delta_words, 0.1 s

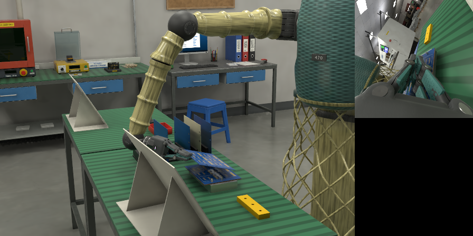R 19 558 1583, 89 18 -42, -25 96 -11, 1. Base. Camera 1468, -1 25 97, 100 2 0

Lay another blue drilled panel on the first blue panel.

R right 11 down 24 near 7 tipaway 2 tipright 7 close 1 B500500500
